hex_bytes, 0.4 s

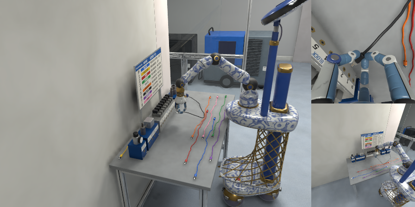R 132 998 1798, -3 100 0, 29 0 -96, 8, tips 0 -16 146, 8 8 144, -4 7 142. Base. Camera 1928, -3 45 89, 100 7 0

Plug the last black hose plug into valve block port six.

94C48C92881F7E9B8AF108008008008028027FC800800800800800800
